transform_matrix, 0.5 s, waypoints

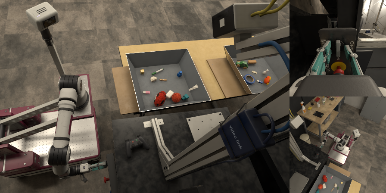R 426 -416 35, 100 0 1, -1 -2 100, 40. Camera 470 -650 1374, 23 45 -86, 96 -24 14
matrix: 0.004 -0.013 1.000 0.426 1.000 -0.022 -0.005 -0.416 0.022 1.000 0.012 0.035; gripper: 0.040

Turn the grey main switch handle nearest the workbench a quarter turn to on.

matrix: 0.004 -0.012 1.000 0.376 1.000 -0.022 -0.004 -0.416 0.022 1.000 0.012 0.035; gripper: 0.056
